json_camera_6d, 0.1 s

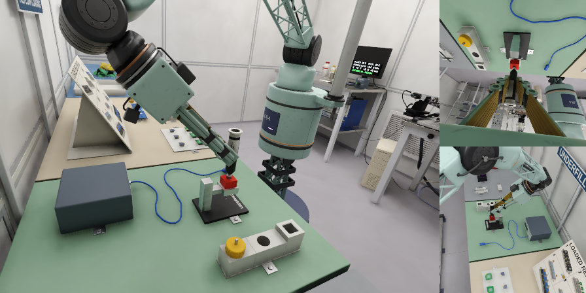R 12 12 533, 61 60 52, -32 -42 85, 23. Camera 394, 10 -90 -42
{"arm": {"position": [0.012, 0.012, 0.533], "rotation": [-0.729, 0.681, 0.062, -0.318, -0.417, 0.851], "gripper": 0.023}}

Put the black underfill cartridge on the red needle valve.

{"arm": {"position": [0.011, 0.014, 0.534], "rotation": [-0.730, 0.681, 0.061, -0.318, -0.417, 0.852], "gripper": 0.019}}
